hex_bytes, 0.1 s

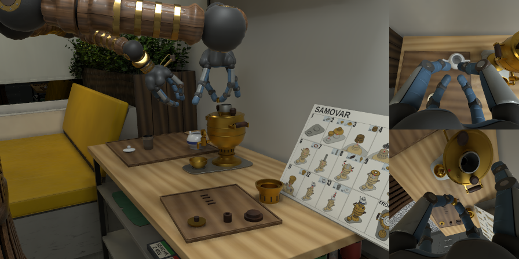R 79 172 1280, -1 100 -1, 75 0 -67, 10, tips 0 -14 178, 118 0 177, 0 15 178, -124 0 174. L -86 214 1566, 57 77 29, 80 -45 -39, 30, tips 0 25 179, 24 0 179, 0 -25 179, -25 0 179. Base. Camera 451, -1 22 98, 100 4 0

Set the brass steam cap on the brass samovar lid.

8947908537F8801842FFF800800800800800800800800800800800800800800800800800800D8A800800800800800800800800800800800800800800800
